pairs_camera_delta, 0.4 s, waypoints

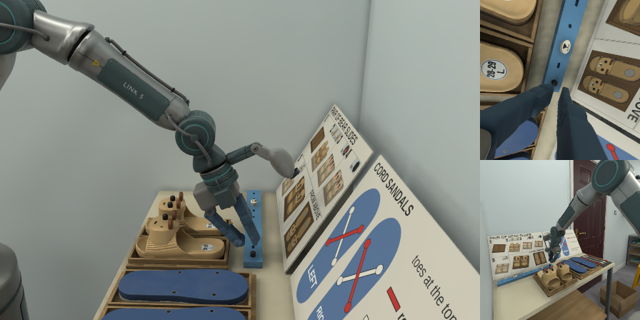R 23 160 906, 43 86 29, 90 -39 -17, 13. Base. Camera 517, 0 -94 -34

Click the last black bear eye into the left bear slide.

position x=+10 y=+20 z=+21 rotation rx=+0.0 ry=+0.0 rz=+0.0 grip=+1 | base forward=+0 left=+0 turn_left=+0.0
